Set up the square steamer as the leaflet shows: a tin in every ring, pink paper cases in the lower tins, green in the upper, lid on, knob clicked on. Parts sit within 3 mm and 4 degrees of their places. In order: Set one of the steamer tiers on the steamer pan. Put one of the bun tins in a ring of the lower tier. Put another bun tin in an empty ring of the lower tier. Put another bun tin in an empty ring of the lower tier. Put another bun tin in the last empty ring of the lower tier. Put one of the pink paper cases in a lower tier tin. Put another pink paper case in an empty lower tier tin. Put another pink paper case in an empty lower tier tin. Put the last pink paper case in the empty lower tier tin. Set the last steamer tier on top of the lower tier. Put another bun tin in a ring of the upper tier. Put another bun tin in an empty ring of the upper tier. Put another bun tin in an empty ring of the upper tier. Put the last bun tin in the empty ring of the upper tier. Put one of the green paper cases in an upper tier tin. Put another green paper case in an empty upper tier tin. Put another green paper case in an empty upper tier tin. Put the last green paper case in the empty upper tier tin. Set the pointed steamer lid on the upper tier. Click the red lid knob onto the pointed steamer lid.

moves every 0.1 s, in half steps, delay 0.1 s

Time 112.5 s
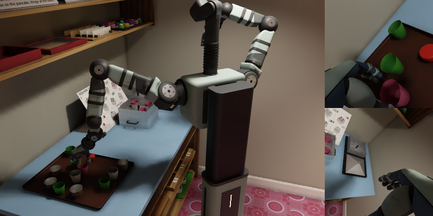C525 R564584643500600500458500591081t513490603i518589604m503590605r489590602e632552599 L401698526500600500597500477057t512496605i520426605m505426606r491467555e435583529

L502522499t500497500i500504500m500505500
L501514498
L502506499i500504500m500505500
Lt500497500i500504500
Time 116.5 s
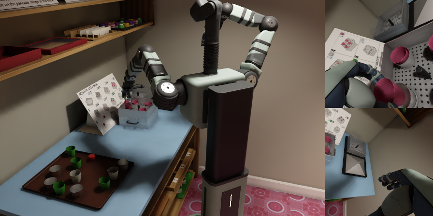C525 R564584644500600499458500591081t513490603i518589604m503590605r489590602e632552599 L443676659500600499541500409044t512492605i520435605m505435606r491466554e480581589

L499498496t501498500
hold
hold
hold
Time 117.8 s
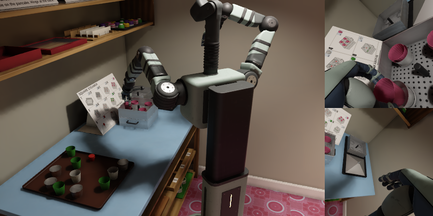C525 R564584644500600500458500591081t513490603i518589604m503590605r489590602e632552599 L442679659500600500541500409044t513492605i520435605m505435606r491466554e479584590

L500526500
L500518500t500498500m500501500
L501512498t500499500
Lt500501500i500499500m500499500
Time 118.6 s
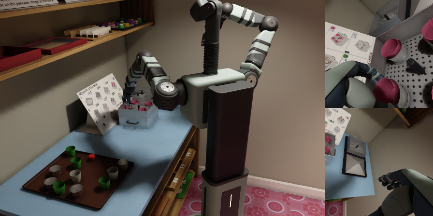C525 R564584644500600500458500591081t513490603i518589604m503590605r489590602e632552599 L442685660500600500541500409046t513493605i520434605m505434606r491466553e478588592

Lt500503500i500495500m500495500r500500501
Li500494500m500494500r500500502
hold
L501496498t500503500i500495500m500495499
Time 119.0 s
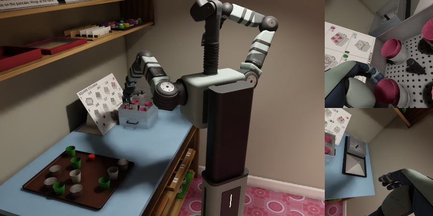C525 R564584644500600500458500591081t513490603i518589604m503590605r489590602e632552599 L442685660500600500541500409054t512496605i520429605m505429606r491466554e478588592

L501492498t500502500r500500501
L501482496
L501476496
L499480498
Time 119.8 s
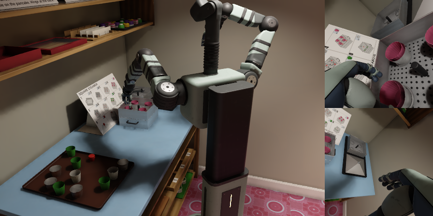C525 R564584644500600500458500591081t513490603i518589604m503590605r489590602e632552599 L442681659500600500541500409061t512498605i520424605m505424605r491466555e478585591

L496476493t500497500i500505500m500505500
L488460484t500493500i500508500m500509500
L466462461t500490500i500510500m500510500
L446478436502500501500t500490500i500511500m500511500
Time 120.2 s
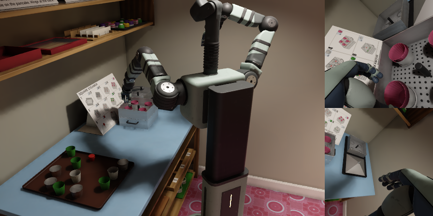C525 R564584644500600499458500591081t513490603i518589604m503590605r489590602e632552599 L441677658500600500541500409054t512495605i520429605m505429605r491466555e478582589

L430486424t500491500i500505500m500505500
L429490421t500496500i500505500m500504500
L431492422502500501500t500497500m500502500
L433492422t500499500i500501500m500501500
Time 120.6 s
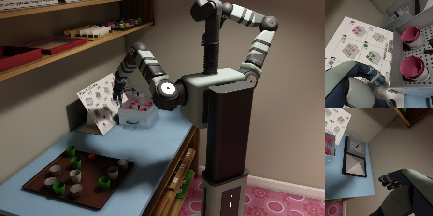C525 R564584643500600500458500591081t513490603i518589604m503590605r489590602e632552599 L429674644499600501541501409034t513485605i520438605m505438605r491466555e471576582

L434490425502500501500t501490498i500505499m500505499r500500499
L434490425502500501500t500498500i500501500m500501500r500501500e458496465
L438492428t500499500r500501500
L446492436502500501500i500498500
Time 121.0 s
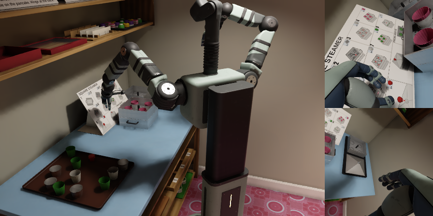C525 R564584644500600499458500591081t513490603i518589604m503590605r489590602e632552599 L415672629499600503541503409024t513479604i520442605m505442605r491466555e461574574

L458492450i500499500
L471494464r500499500
L485496481
hold
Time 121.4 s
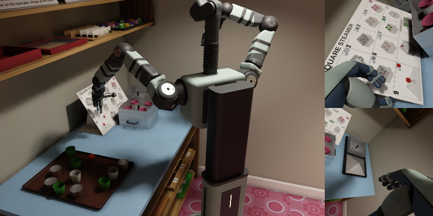C525 R564584643500600500458500591081t513490603i518589604m503590605r489590602e632552599 L405671618498600504541504409028t513481605i520441605m505441605r491467555e455574568

hold
hold
hold
hold
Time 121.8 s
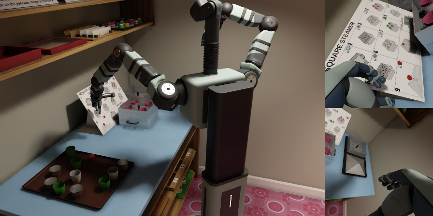C525 R564584644500600500458500591081t513490603i518589604m503590605r489590602e632552599 L404671617498600503541504409028t513481605i520440605m505441605r491466555e455574567

L504498499
hold
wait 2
B502499499
B507495495
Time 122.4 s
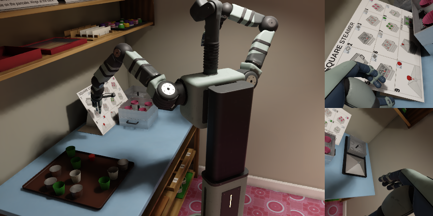C525 R564584643500600500458500591081t513490603i518589604m503590605r489590602e632552600 L405671618498600503541504409028t513481605i520440605m505441605r491466555e455574568

B515490490
B524484485
B532479480
B538474475
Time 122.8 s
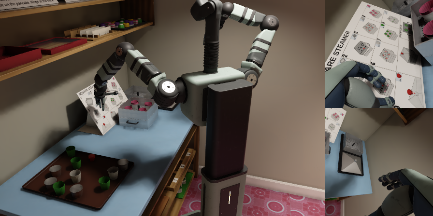C525 R568584651500600500461500592081t513490603i518589604m503590605r489590602e635552604 L409671630499600504538504408028t513481605i520441605m505441605r491466555e457574577

B544470470
B548467468
B552464466
B554462464
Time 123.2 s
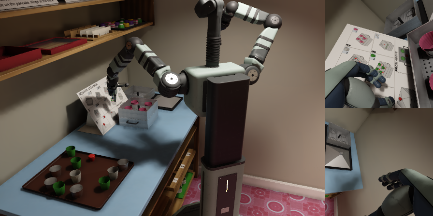C525 R583584673500600500470500595081t513490603i518589604m503590605r489590602e645552619 L423671666499600504530504405028t513481605i520441605m505441605r491466555e465574606

B555461462
B554462463
B553463465
B550465467
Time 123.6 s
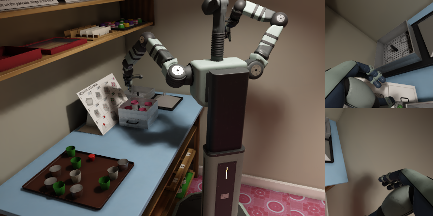C525 R605584697500600499480501598081t513490603i518589604m503590605r489590602e659552636 L444671708499600503520504402028t513481605i520440605m505441605r491466555e480574643

B547468469
B542471472
B536475476
B528481481
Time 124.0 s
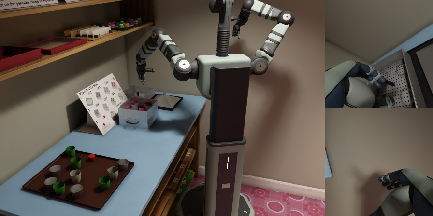C525 R624584715500600499489500599081t513490603i518589604m503590605r489590602e673552650 L464671740499600504511504401028t513481605i520440605m505441605r491466555e495574674

B522486485
B513492491
hold
hold
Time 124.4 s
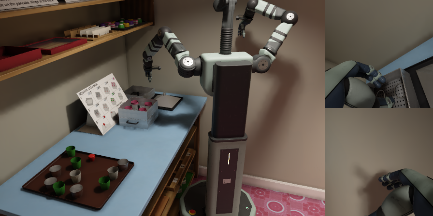C525 R633584722499600499492501600081t513490603i518589604m503590605r489590602e681552656 L474671753499600504507504400028t513481605i520440605m505441605r491466555e503573688

L495500496 B500500500
L482510505
L466522517
L447534526500498500500
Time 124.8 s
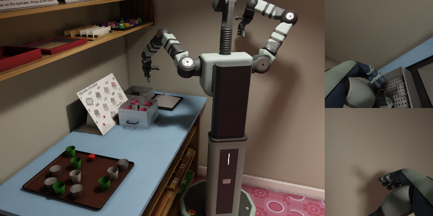C525 R632584721500600500492500600081t513490603i518589604m503590605r489590602e681552657 L471672753500600504507504400028t513481605i520440605m505441605r491466555e502575688

L430540528
L426544524
L431548524
L446546520
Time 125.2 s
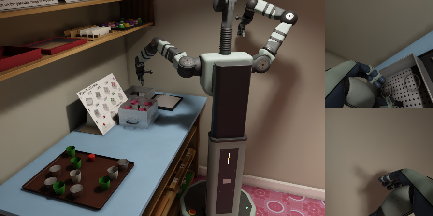C525 R632584722500600500492500600081t513490603i518589604m503590605r489590602e681552657 L457681759500600504508504400028t513481605i520441605m505441605r491466555e493589690

L461542514502498501500
L476530510
L486520504
L496508501
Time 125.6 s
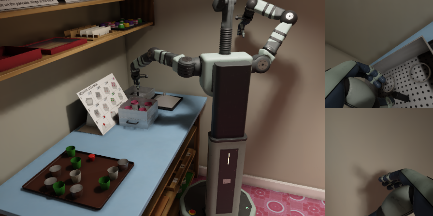C525 R632584722500600500492500600081t513490603i518589604m503590605r489590602e681552657 L448690762500600504509504400028t513481605i520441605m505441605r491466555e486607689

L501500498
hold
hold
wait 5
L503516497
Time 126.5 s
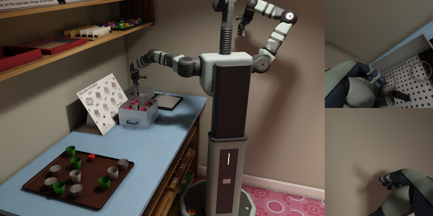C525 R632584722500600500492500600081t513490603i518589604m503590605r489590602e681552657 L448690762500600504509504400028t513481605i520441605m505441605r491466555e486608689

L503536497
L499544496
L499536498
L501524496
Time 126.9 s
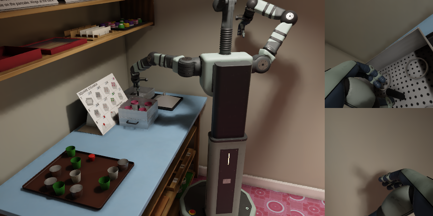C525 R632584722500600500492500600081t513490603i518589604m503590605r489590602e681552657 L448697762500600504509504400028t513481605i520441605m505441605r491466555e486616688

L503514497
hold
hold
hold
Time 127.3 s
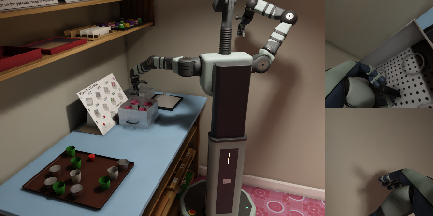C525 R632584722500600500492500600081t513490603i518589604m503590605r489590602e681552657 L448700762500600504509504401028t513481605i520441605m505441605r491466555e486618688

Lt500496500i500503500m500503500
Lt500494500i500505500m500505500
Li500505500
L503498497t500495500i500505500m500505500
Lt500495500i500505500m500505500
